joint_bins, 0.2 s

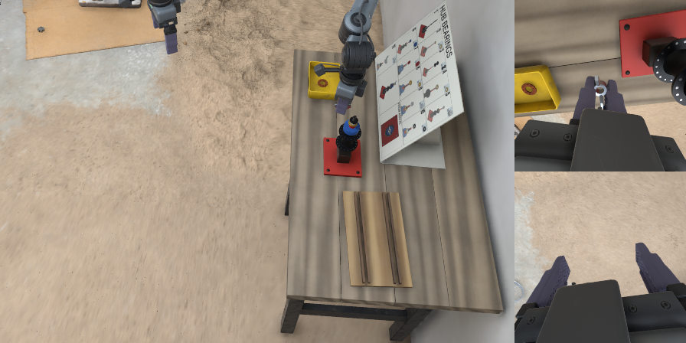R joints 41 -4 -9 47 -70 -87 -79, 578 -93 1096, 0 0 -100, 36 93 0, 94. L joints -15 -13 19 95 26 -75 65, 290 325 926, 0 -1 -100, 93 38 0, 17. Torso joints 736. Base. Camera 1227 814 2153, -41 -35 -84, -70 72 5

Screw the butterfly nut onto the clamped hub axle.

128 128 128 128 128 128 128 255 131 132 118 139 175 113 163 1 128 128 128 128
